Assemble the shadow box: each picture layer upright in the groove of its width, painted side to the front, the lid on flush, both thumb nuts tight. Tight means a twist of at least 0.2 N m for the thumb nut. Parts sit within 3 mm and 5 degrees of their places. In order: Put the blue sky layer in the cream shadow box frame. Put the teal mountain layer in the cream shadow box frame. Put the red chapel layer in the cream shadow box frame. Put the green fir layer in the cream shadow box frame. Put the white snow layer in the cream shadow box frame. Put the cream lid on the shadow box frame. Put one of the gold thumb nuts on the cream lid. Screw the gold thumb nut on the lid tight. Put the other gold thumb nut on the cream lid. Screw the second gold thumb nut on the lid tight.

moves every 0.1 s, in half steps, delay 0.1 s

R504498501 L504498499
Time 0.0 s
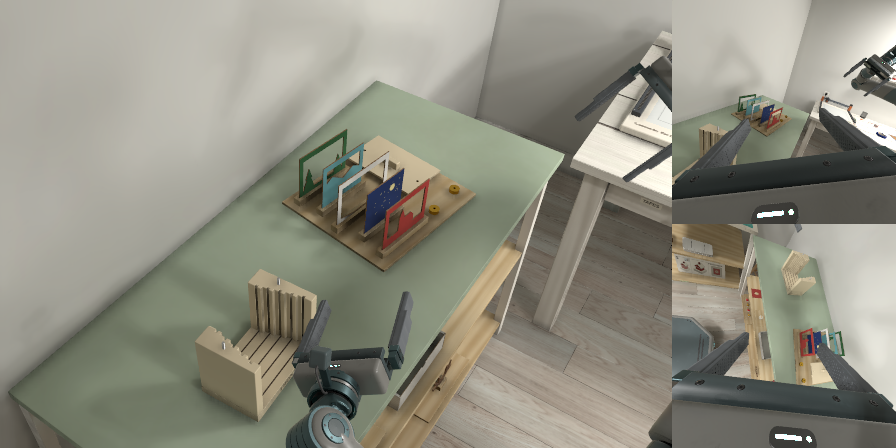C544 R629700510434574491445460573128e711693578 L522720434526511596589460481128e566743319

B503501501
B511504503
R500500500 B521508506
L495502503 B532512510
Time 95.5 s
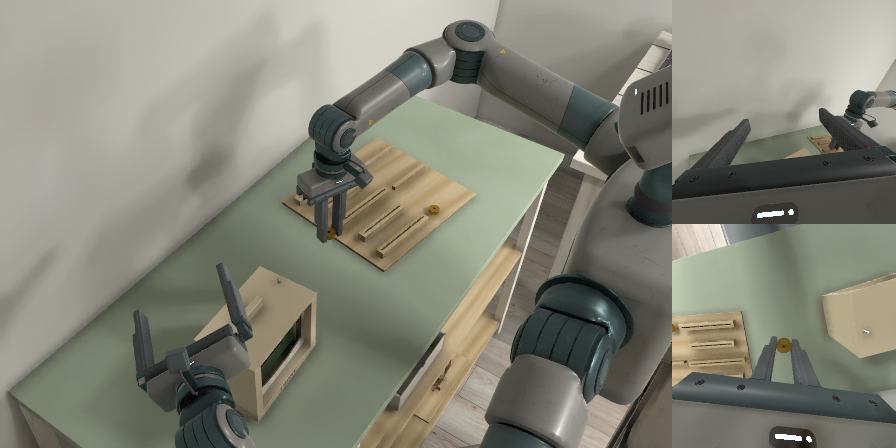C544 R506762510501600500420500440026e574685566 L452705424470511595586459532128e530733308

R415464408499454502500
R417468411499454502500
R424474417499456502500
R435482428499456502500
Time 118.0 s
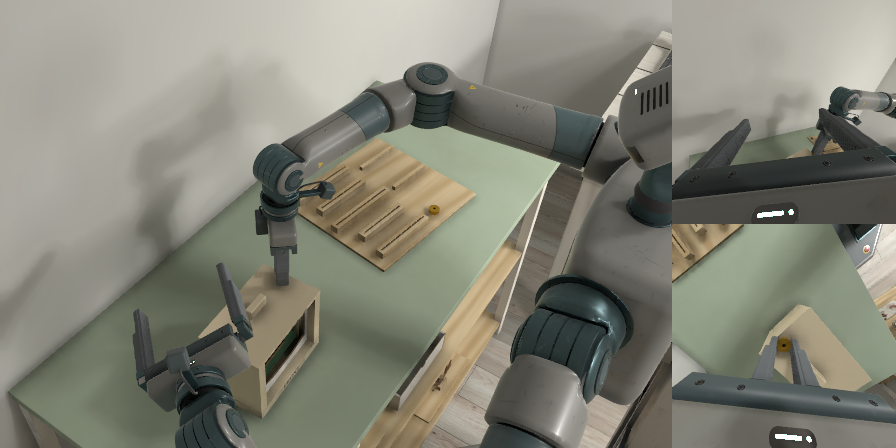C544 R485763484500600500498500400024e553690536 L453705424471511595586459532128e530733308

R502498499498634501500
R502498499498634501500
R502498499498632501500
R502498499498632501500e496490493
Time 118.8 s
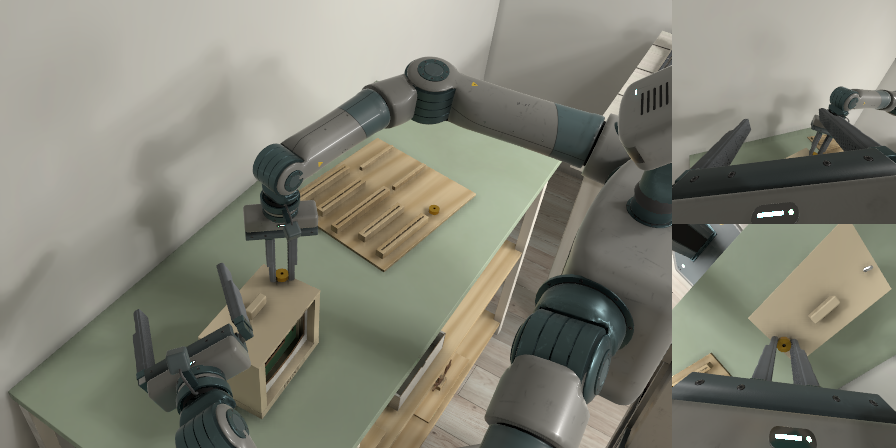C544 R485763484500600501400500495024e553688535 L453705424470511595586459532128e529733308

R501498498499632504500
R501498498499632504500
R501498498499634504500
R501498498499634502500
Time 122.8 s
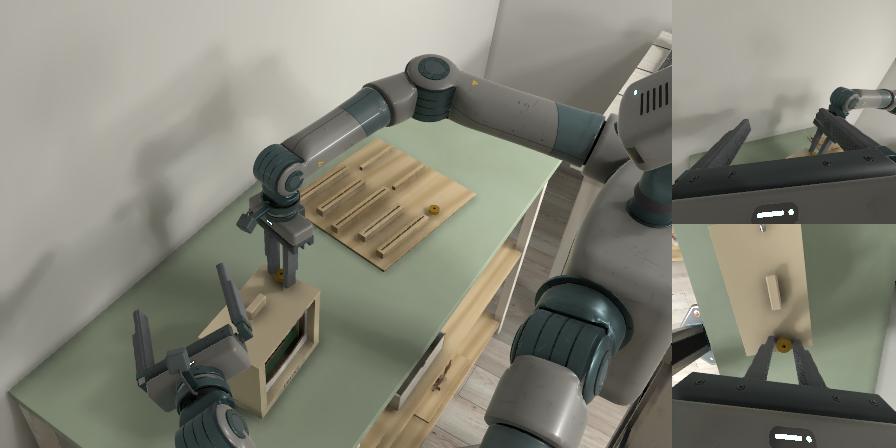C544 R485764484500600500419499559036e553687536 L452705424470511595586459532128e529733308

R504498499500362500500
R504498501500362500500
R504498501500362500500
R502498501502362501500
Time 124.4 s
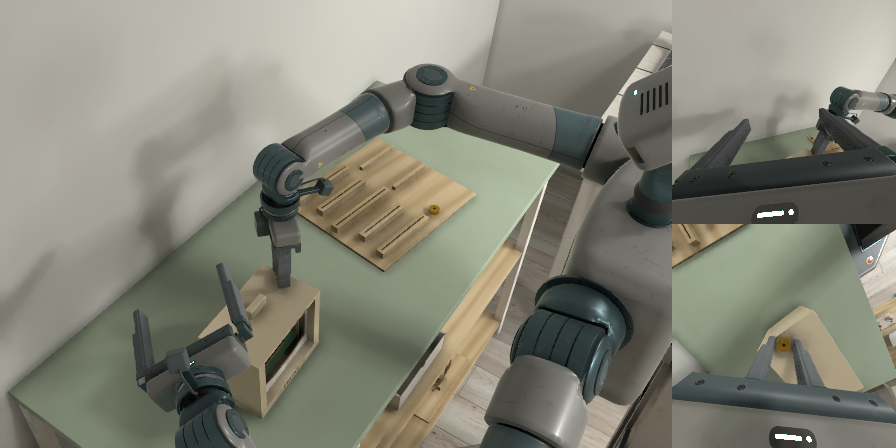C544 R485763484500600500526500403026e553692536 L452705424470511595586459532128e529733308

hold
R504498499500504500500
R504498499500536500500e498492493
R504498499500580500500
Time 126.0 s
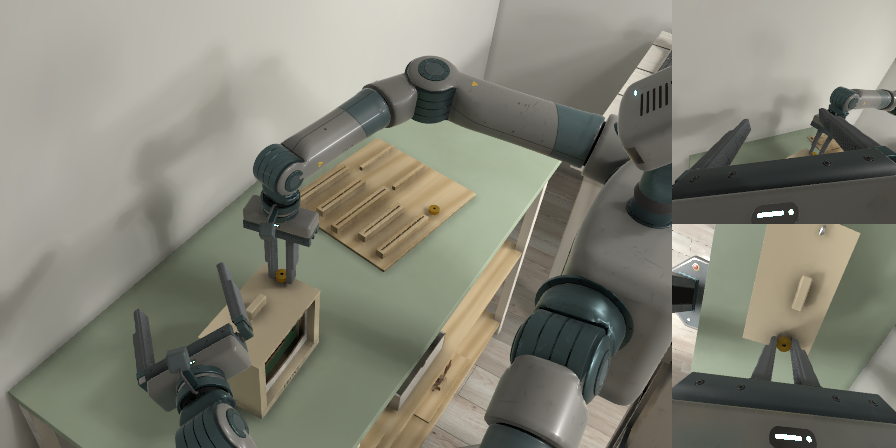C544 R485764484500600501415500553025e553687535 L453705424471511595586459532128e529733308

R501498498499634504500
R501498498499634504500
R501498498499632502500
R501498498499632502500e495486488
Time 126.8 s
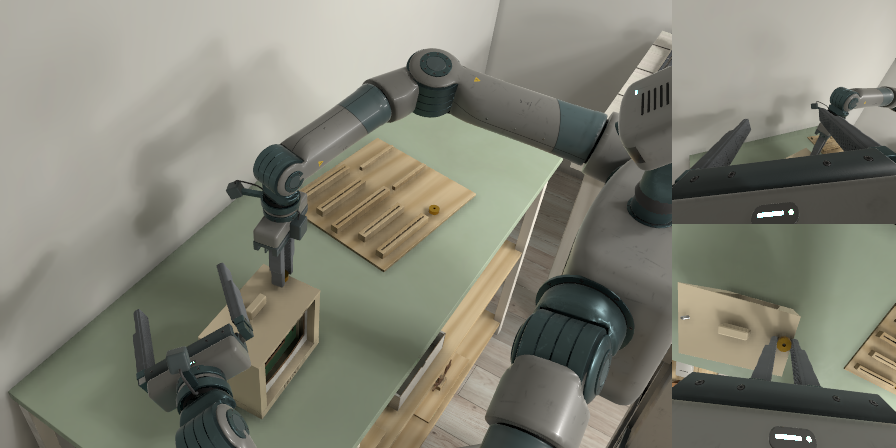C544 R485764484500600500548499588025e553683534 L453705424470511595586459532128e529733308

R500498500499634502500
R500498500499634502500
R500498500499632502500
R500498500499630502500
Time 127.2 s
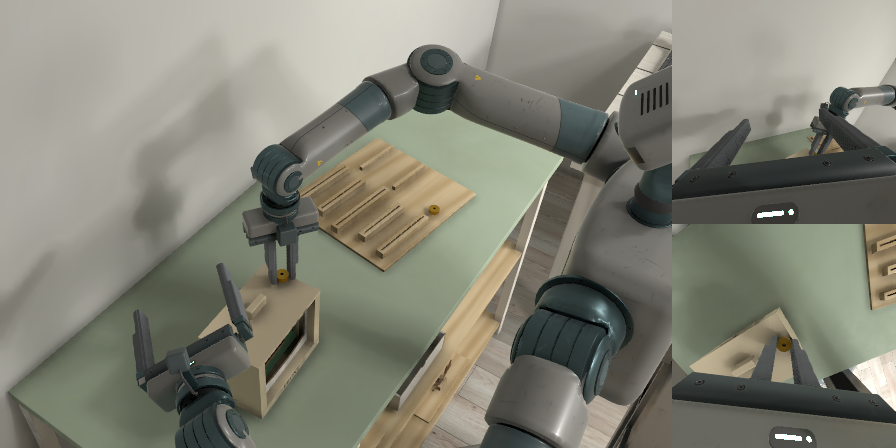C544 R485764484501600500597499526025e553681533 L452705424470511595586459532128e529733308

R502498501499596502500
R502498501499554502500
hold
hold
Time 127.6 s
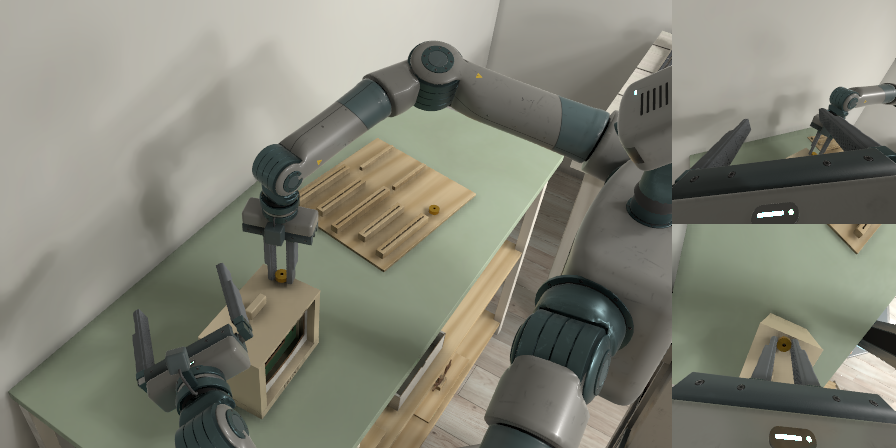C544 R485764484500600500597500474025e553678533 L452705424470511595586459532128e529733308

hold
R502498501499500502511
hold
R502498501500498500500
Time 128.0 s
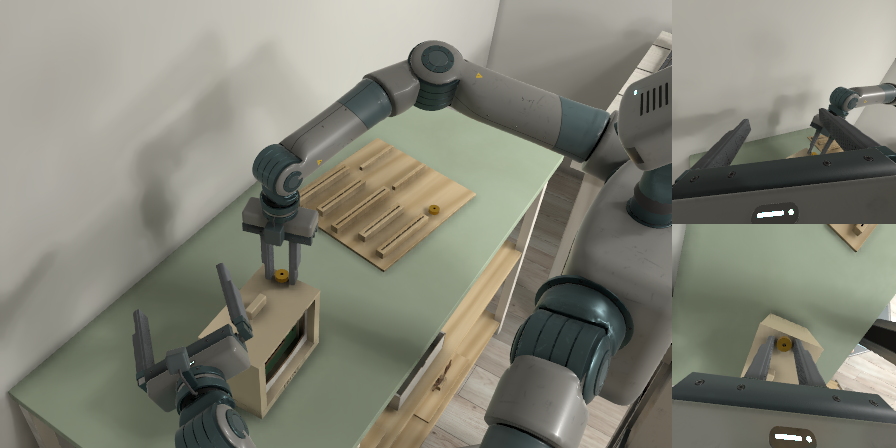C544 R485764484500600500596500474036e553678533 L452705424470511595586459532128e529733308

R504498501500462500500
R504498501502418501500
R504498501502382501500
R504498501502368501500
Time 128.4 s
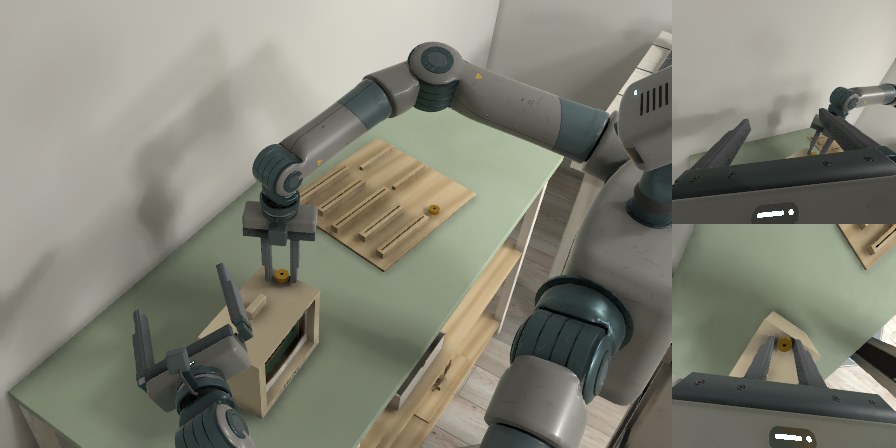C544 R485764484500600501599500512036e553680533 L452705424470511595586459532128e529733308

R502498501500364500500
R502498501500362500500e498514499
R502498501500362500500
R504498501500362500500
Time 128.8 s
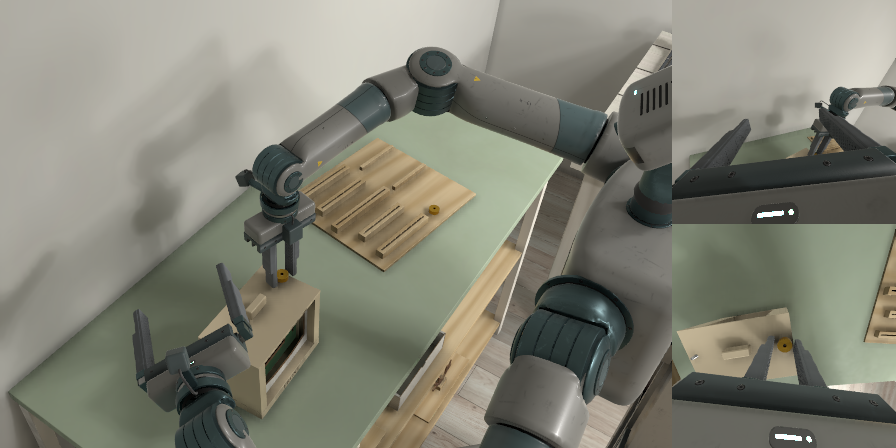C544 R485764484500600501558500581036e553682534 L452705424470511595586459532128e529733308

R504498501500362500500
R504498501500362500500
R502498501502362501500
R504498501502362501500
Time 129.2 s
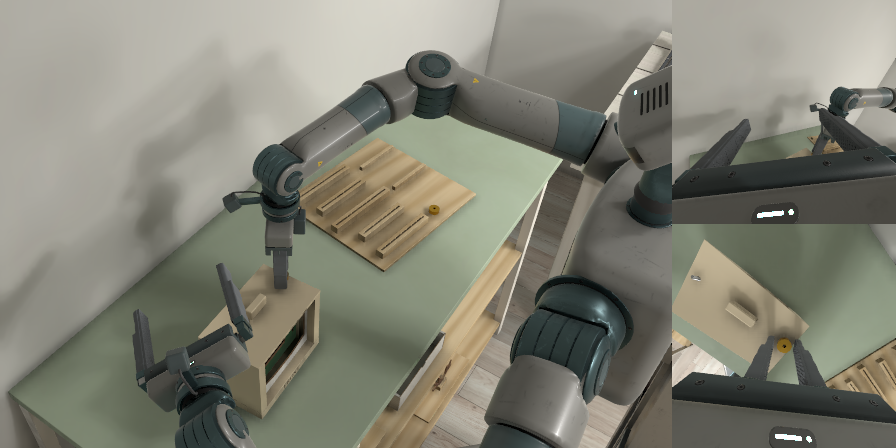C544 R485764484500600500489500599036e553684535 L452705424470511595586459532128e529733308

R502498501500362500500
R504498501500362500500
R504498501500362500500
R502498501500362500500
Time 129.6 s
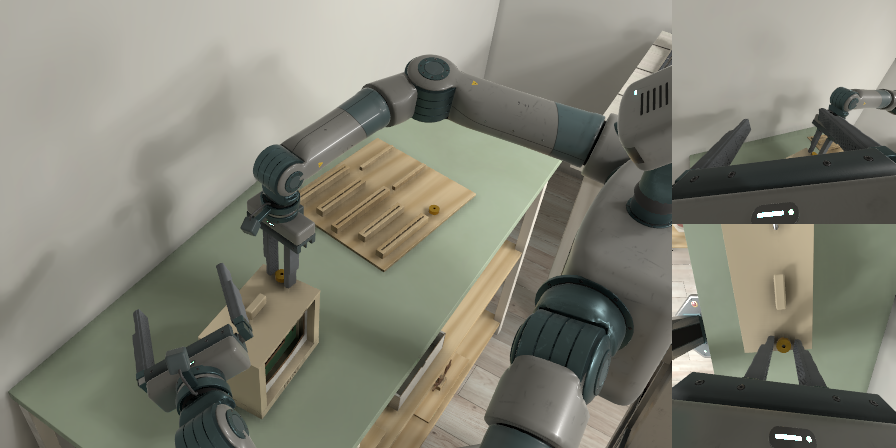C544 R485764484499600500413499550036e553687536 L452705424470511595586459532128e529733308

R502498499500362500500
R502498499500362500500
R504498499502362501500
R504498501502362501500
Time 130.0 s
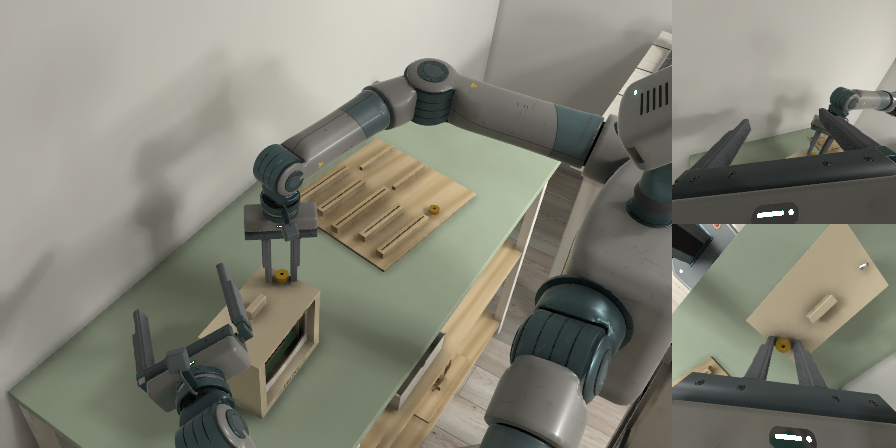C544 R485764484499600500405499469036e553689536 L452705424470511595586459532128e529733308

R504498501502362501500
R504498501500362500500
R504498501500362500500
R502498501500364500500
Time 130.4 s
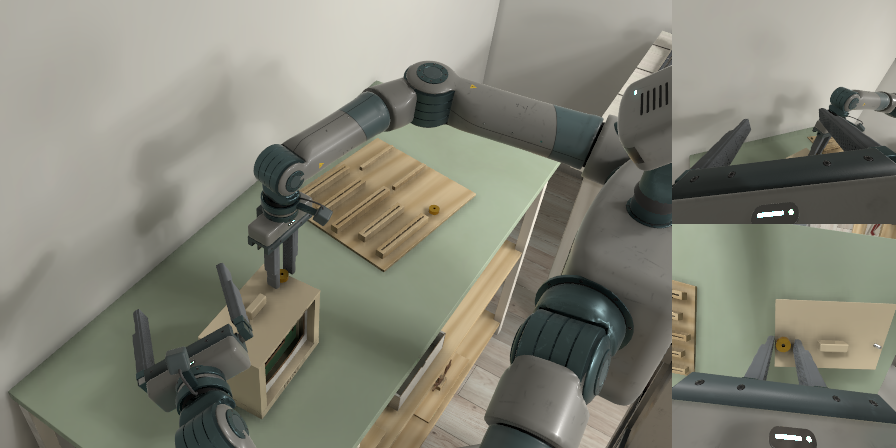C544 R485764484499600500450500413036e553690536 L452705424470511595586459532128e529733308

R502498501502380501500
R504498501502402501500
R504498499502436501500
R504498499500468500500
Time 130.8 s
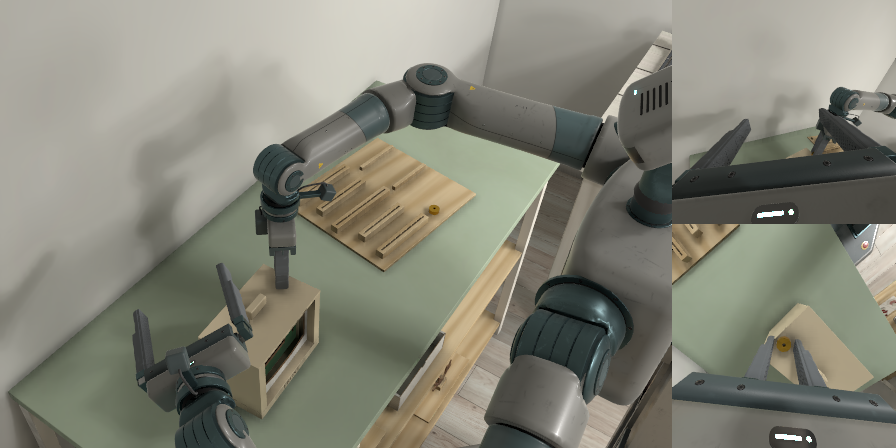C544 R485764484500600500517500401036e553692536 L452705424470511595586459532128e529733308

hold
R502498501500498500464
hold
hold
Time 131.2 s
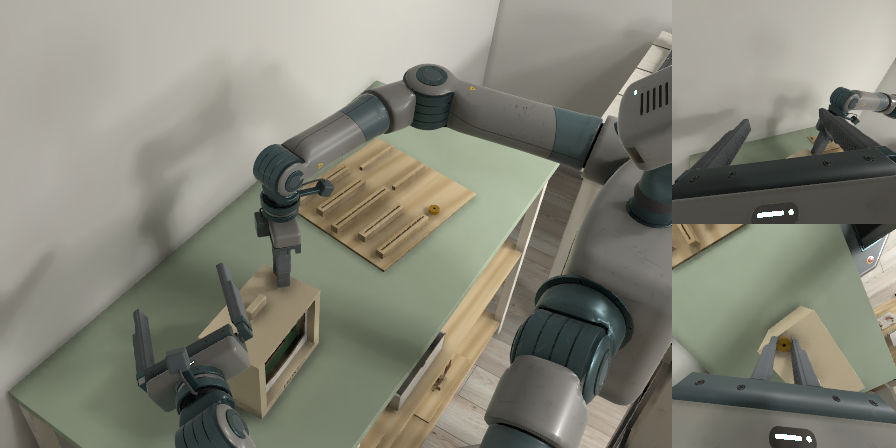C544 R485764484500600500525500403026e553692536 L452705424470511595586459532128e529733308

hold
R502498501500504500500
R502498501500536500500
R502498501500580500500
R502498501500614500500e501492496
R502498499498628501500
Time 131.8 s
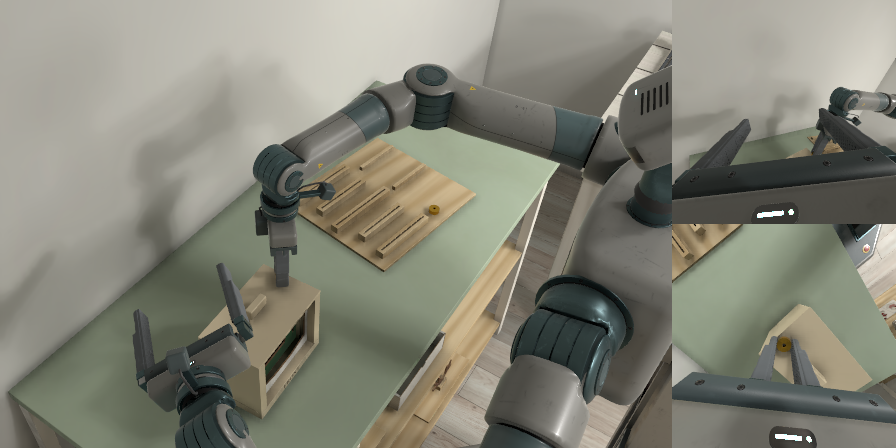C544 R485764484500600500498500400026e553691536 L453705424470511595586459532128e529733308

R502498499498632501500
R502498499498632501500
R502498499498634501500
R502498499498634501500
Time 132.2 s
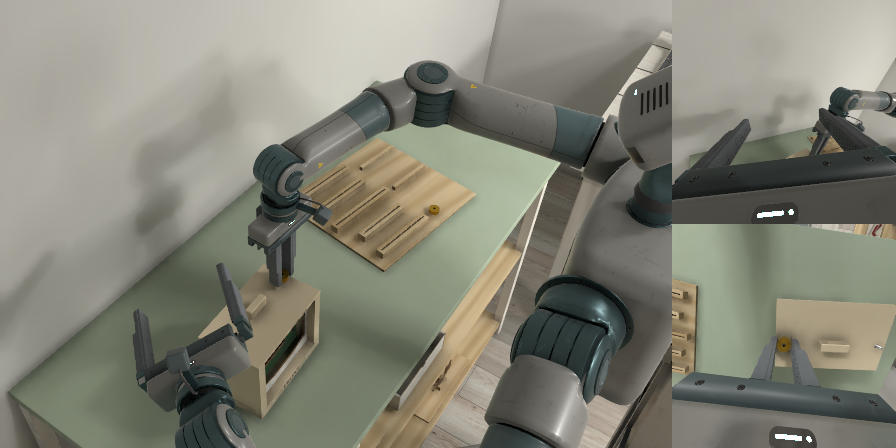C544 R485764484500600500427500432026e553690536 L452705424470511595586459532128e529733308

R502498499498634501500
R501498498499632502500
R501498498499632502500
R501498498499632502500
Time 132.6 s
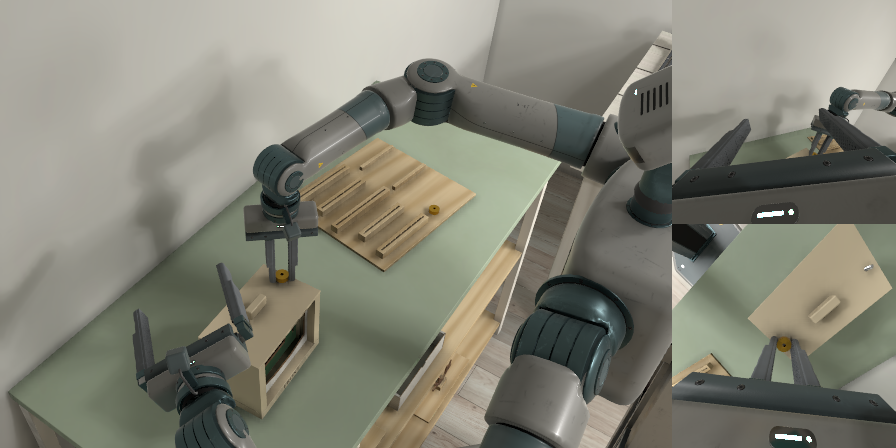C544 R485764484500600501400500505026e553689535 L453705424470511595586459532128e529733308

R501498498499634504500e499486496
R501498498499634504500
R501498498499634504500
R501498498499634504500
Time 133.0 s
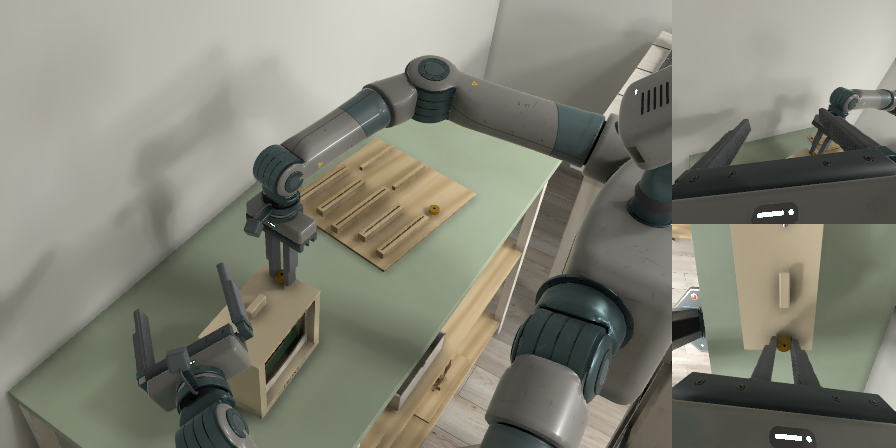C544 R485764484500600501435500576026e553686535 L453705424471511595586459532128e530733308

R498498499499632502500
R498498499499632502500
R498498499499632502500
R500498500499634502500
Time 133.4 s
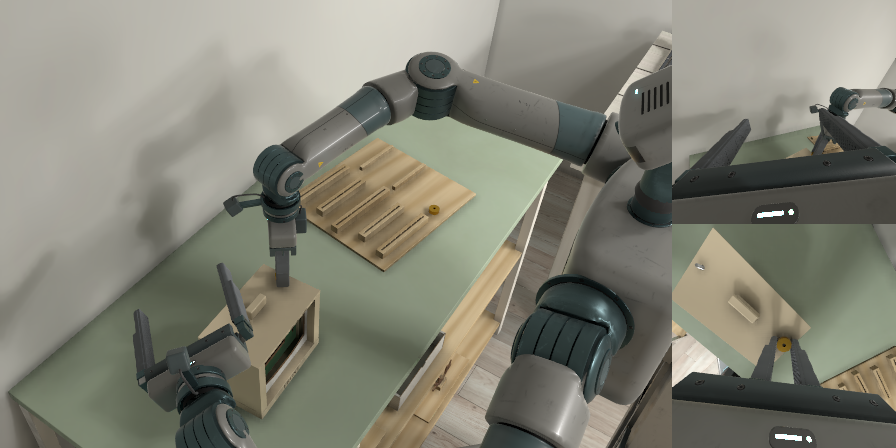C544 R485764484500600501499499600026e553685535 L453705424470511595586459532128e530733308

R500498500499634502500
R500498500499634502500
R500498500499634502500e499480489
R500498500499634502500
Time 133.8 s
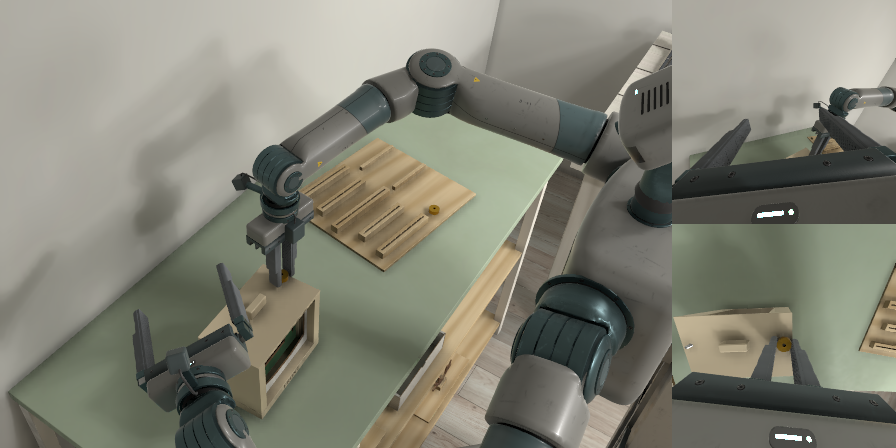C544 R485764484500600500572499570026e553683534 L453705424470511595586459532128e530733308

R502498501499634502500
R502498501499630502500
R502498501499596502500
R502498501499554502500
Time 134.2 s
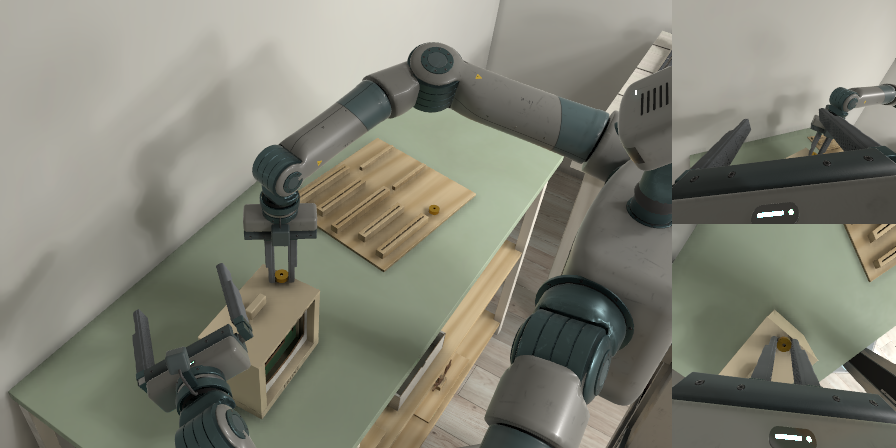C544 R485764484500600500600500497026e553679533 L452705424470511595586459532128e529733308

hold
hold
hold
R502498501500500500510
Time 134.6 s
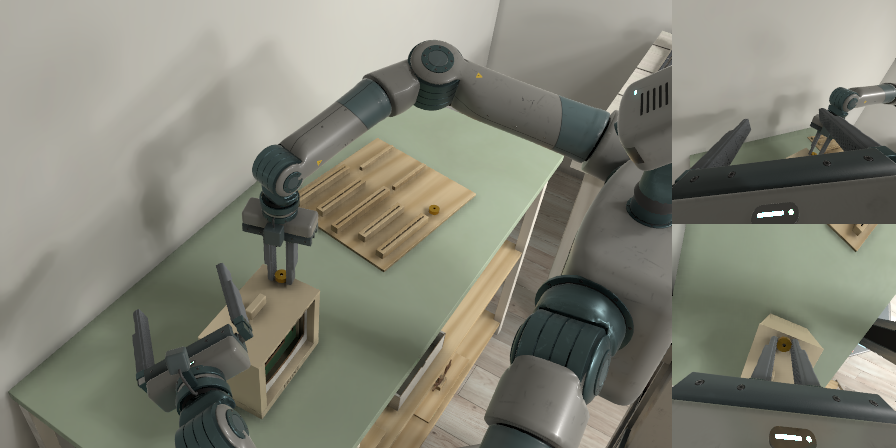C544 R485764484500600500596500473026e553678532 L452705424470511595586459532128e529733308

hold
hold
hold
R504496501499496502500
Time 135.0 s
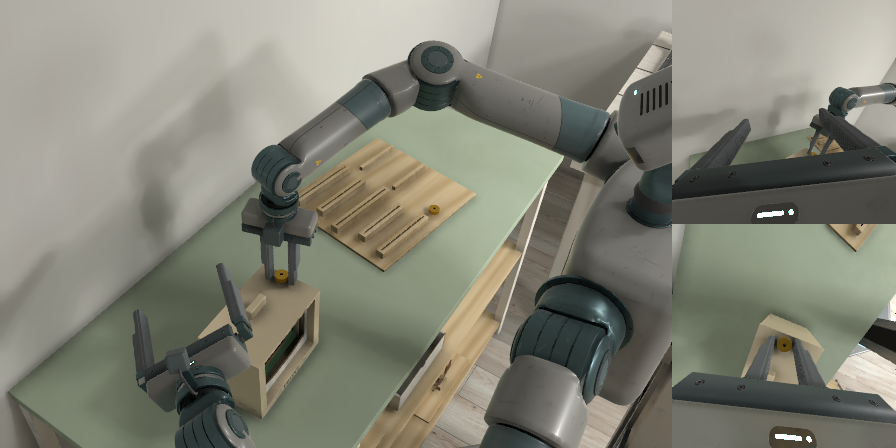C544 R485764484501600500596499473036e553678532 L452705424470511595586459532128e529733308

R504496501499462502500
R504496501502418501500
R504498501502382501500
R504500501502366501500
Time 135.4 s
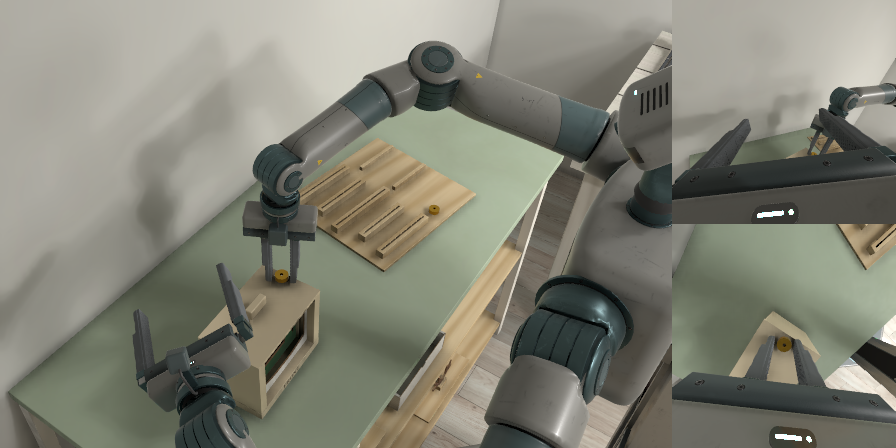C544 R485764484500600501599500512036e553679533 L453705424470511595586459532128e529733308

R504500501500362500500
R502498501500362500500
R502498501500362500500
R504498501500362500500
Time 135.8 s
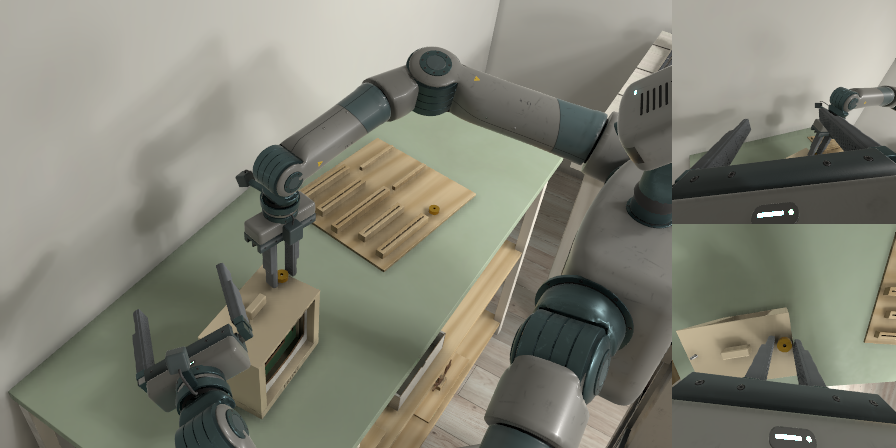C544 R485764484500600500566500575036e553682534 L452705424470511595586459532128e529733308

R504498501500362500500
R504498501502362501500
R504498501502364501500
R502498501500364500500
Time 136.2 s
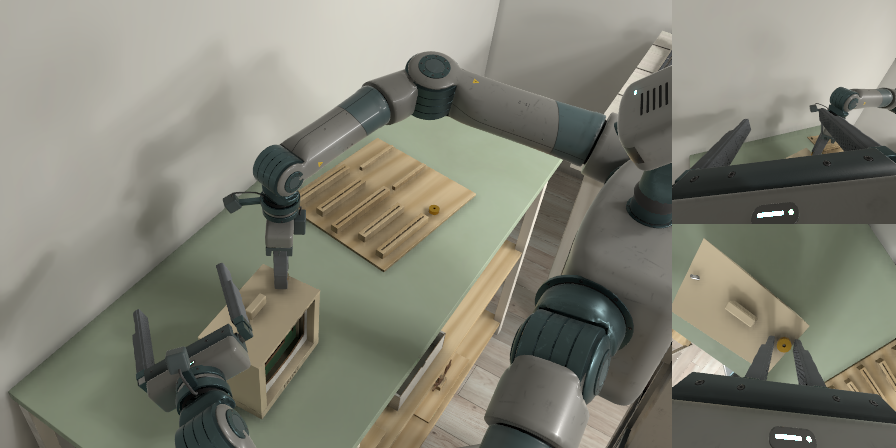C544 R485764484500600501478499598036e553685535 L452705424470511595586459532128e529733308

R502498501500362500500
R502498501500362500500
R504498499500362500500
R504498499500362500500
